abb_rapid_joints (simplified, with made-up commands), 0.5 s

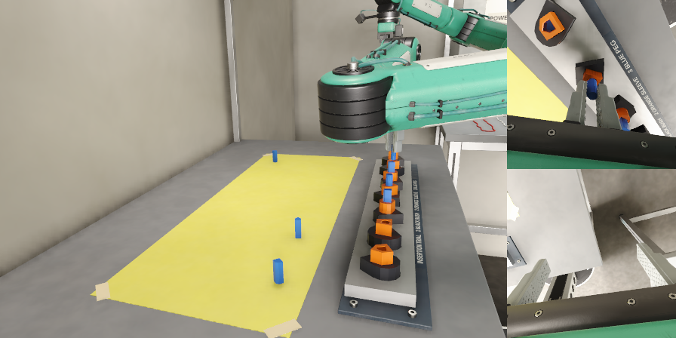R joints 115 65 -88 113 -71 108 -129, 480 -346 266, 0 0 -100, 0 -100 0, 110. L joints 84 32 -79 129 90 -99 -34, 402 77 94, 1 0 -100, -76 65 0, 13. Torso joints 570. Base. Camera 309 1012 326, 43 -86 -29, -90 -43 -5
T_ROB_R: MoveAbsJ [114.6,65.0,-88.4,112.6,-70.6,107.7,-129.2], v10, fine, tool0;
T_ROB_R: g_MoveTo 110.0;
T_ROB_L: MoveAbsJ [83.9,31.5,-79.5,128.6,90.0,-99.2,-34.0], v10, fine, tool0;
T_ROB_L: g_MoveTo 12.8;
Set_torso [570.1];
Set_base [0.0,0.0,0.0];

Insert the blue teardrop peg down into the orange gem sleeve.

T_ROB_L: MoveAbsJ [82.3,31.6,-81.0,128.8,87.4,-98.3,-34.2], v40, fine, tool0;
T_ROB_L: g_MoveTo 0.5;
Set_base [-0.1,-0.1,0.0];
